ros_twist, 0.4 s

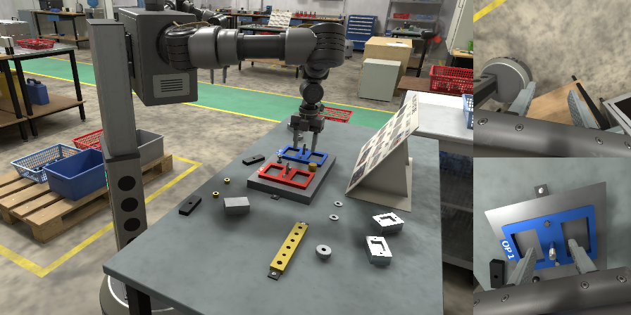R 492 -304 922, 0 1 -100, 60 -80 0, 56. L 460 430 1001, 0 0 -100, 100 -5 0, 55. Base. Camera -235 -1216 1422, 40 81 -44, 90 -43 3

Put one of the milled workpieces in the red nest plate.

right_twist: {linear: {x: 0.000, y: 0.000, z: 0.153}, angular: {x: 0.00, y: 0.00, z: -0.01}}
right_gripper: {position: 0.056}
left_twist: {linear: {x: 0.000, y: 0.000, z: 0.000}, angular: {x: 0.00, y: 0.00, z: 0.00}}
left_gripper: {position: 0.056}
cmd_vel: {linear: {x: 0.000, y: 0.000}, angular: {z: 0.000}}
